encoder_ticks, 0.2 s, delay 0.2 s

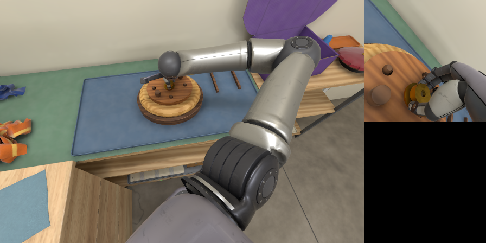R joints 145 79 25 124 54 72 -91, 450 -327 121, 0 0 -100, 78 -63 0, 27, tips 12 18 104, 18 58 105, 3 58 106, -10 52 102. Torso joints 753. Base. Head -45 61. Camera 96 -49 608, 34 -34 -87, -71 -70 0
3701,2948,2334,3458,2661,2872,1010,27,12,18,104,18,58,105,3,58,106,-10,52,102,753,0,0,2048,1534,2740

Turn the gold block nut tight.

3498,2655,2464,3250,2984,3109,1623,12,14,32,101,17,49,104,3,54,104,-10,52,102,752,0,0,2048,1535,2740
